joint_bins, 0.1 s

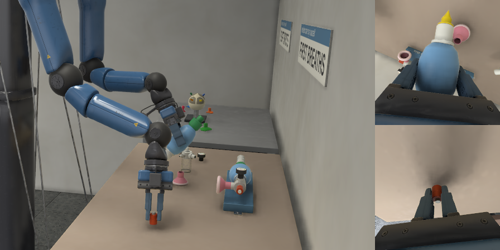R joints 2 15 59 -22 -67 78, 526 -313 34, 11 -36 -93, 96 30 0, 20. L joints -22 -6 102 -2 -61 35, 491 58 150, 53 -18 -83, -13 95 -29, 74. Torso joints 845. Base. Camera 954 -1593 589, -26 94 -21, 96 27 6

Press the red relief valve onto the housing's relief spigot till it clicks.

128 125 140 129 119 125 0 128 128 128 128 128 128 160 128 128 128 128
